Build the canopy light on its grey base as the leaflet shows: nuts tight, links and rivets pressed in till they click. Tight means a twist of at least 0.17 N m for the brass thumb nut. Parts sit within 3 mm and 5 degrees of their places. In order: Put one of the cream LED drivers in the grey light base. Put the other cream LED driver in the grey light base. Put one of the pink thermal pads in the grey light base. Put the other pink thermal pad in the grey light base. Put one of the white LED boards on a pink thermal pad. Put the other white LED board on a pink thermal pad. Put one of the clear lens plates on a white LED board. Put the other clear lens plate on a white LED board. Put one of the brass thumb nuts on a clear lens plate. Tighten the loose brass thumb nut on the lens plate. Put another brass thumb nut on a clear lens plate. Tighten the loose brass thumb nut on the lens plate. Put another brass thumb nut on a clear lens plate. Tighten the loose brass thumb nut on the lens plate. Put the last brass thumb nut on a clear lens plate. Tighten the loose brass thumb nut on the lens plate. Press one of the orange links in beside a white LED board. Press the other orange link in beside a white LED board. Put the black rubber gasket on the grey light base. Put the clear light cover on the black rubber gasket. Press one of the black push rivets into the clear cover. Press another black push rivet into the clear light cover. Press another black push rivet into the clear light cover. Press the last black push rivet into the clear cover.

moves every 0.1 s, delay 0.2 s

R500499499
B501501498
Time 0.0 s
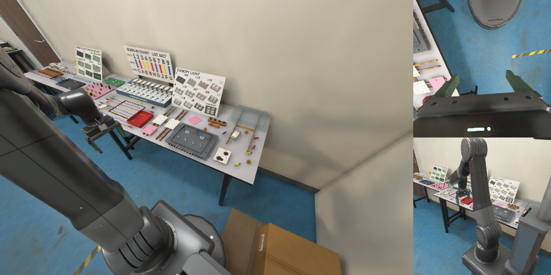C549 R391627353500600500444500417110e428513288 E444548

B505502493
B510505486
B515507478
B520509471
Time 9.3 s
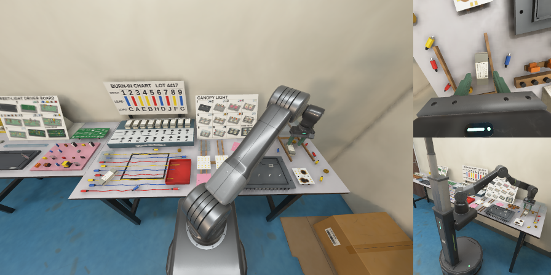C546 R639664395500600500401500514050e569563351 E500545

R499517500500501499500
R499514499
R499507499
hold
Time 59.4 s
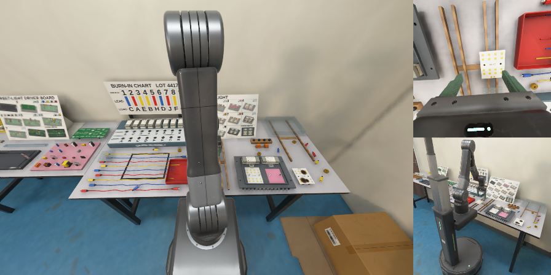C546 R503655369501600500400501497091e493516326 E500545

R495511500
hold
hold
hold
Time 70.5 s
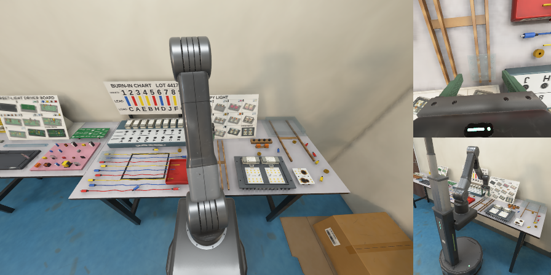C546 R499660402500600500400500497091e491527347 E500545

R499522500
R499523500500502500500
R500519499
R500513499
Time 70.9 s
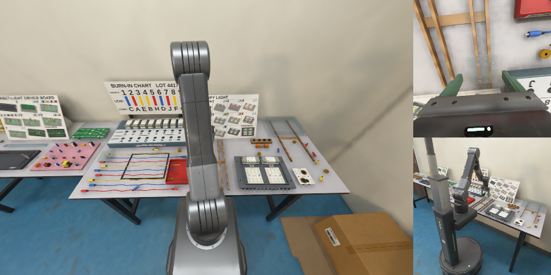C546 R498668402500600500400500499091e490532353 E500545

R500507499
hold
hold
R501499499500500500483
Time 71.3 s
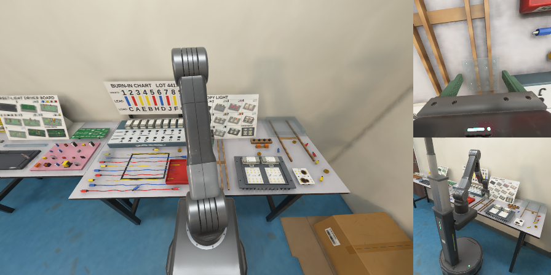C546 R498674402500600500400500500091e490535356 E500545

R501499499
hold
hold
hold
hold
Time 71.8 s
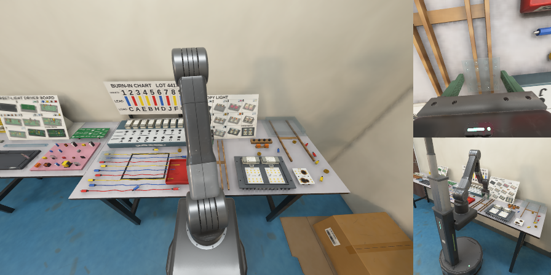C546 R499674402500600500400500500080e490535356 E500545

R500499499500500500494
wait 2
R501487499
R504473496
R514464486
R526461476
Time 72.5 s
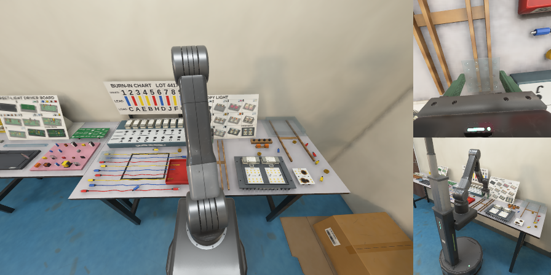C546 R500666400500600500400500500079e491531352 E500545

R537468468
R544480461
R547491459
R548496458
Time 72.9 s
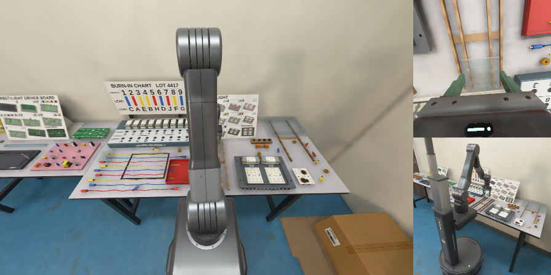C546 R514654388500600500400500500079e500520336 E500545

R548499458
R548500458
R548500458
R547500459
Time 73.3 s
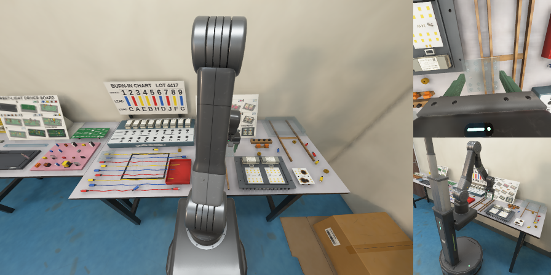C546 R536653370499600500400499500079e510516328 E500545

R545503461
R542505463
R537508467
R532512472
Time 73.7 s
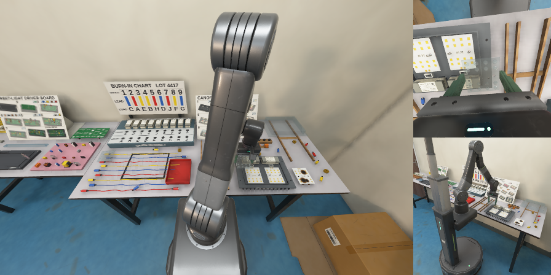C546 R555655352499600500400499500079e521515322 E500545

R522518481
R511520491
R503513497
R500504499
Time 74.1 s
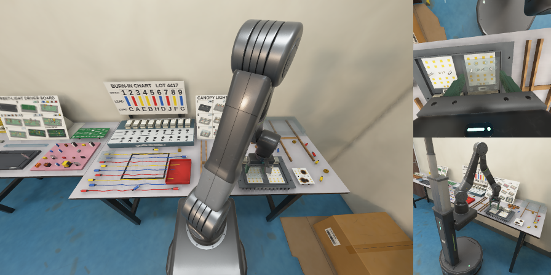C546 R565662344500600500400500500079e531519325 E500545

hold
R499500499500501500500
hold
hold
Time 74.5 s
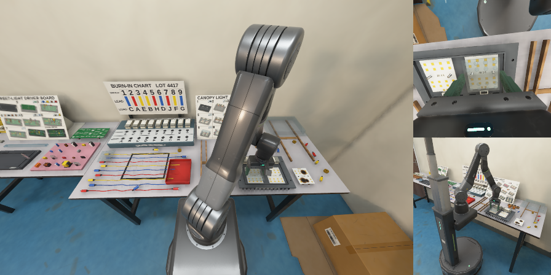C546 R565663344500600500400500500079e532520326 E500545

R500499500
hold
R499502500
R499506500
R499509500
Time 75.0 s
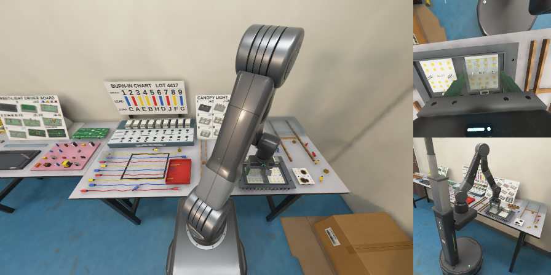C546 R566663344500600500400500501079e532520326 E500545

R499509500
R500507499
hold
hold
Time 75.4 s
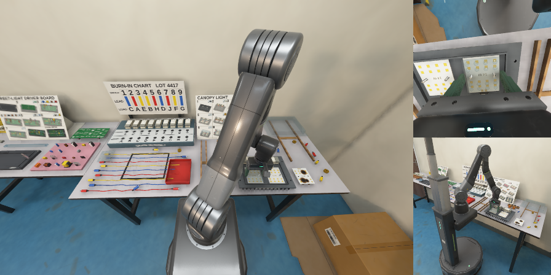C546 R566667344500600500400500501079e534522330 E500545

hold
R499499500500500499510
R499499500500500499506
hold
hold
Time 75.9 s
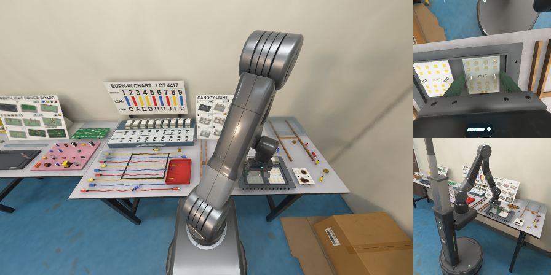C546 R565667344500600500400500501079e534522330 E500545

hold
hold
hold
hold
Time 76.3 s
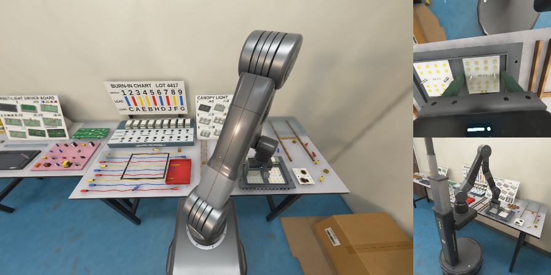C546 R565667344501600500400501501085e534522330 E500545

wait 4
R499488500
R497474501
R488463506
R479459513500499500500
R469469521
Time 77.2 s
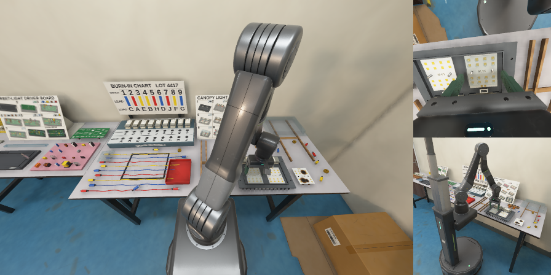C546 R563657345501600500400501501085e526517322 E500545

R464483525
R471493520500499501500
R481498513500499501503
R482500512
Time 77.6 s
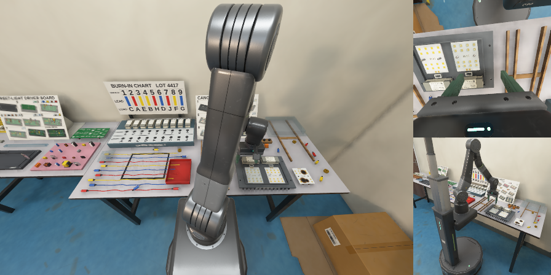C546 R550648354501600499400501499085e515513316 E500545

R477500515501500501504
R465500520501499500500
R453500524500499500505
R445500524
